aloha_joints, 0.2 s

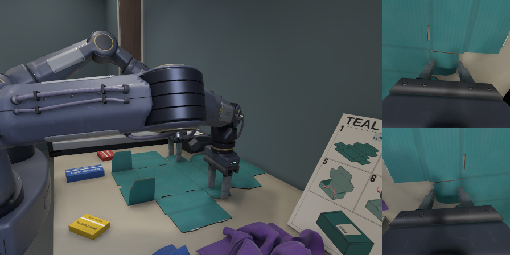R joints 21 74 54 65 -73 76 38, 607 -143 16, -1 4 -100, 0 100 4, 58. L joints -2 61 -1 65 -20 56 14, 609 164 18, 0 -5 -100, 0 100 -5, 57. Torso joints 509. Base. Camera 216 -674 350, 47 85 -23, 88 -47 4
[-0.038, 1.073, -0.010, 1.140, -0.355, 0.970, 0.240, 0.52, 0.360, 1.297, 0.938, 1.142, -1.278, 1.334, 0.662, 0.52, 0.509, 0.000, 0.000, 0.000]

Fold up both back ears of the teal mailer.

[-0.049, 1.048, 0.003, 1.146, -0.342, 0.990, 0.240, 0.51, 0.346, 1.278, 0.952, 1.143, -1.254, 1.347, 0.664, 0.50, 0.509, 0.000, 0.000, 0.000]
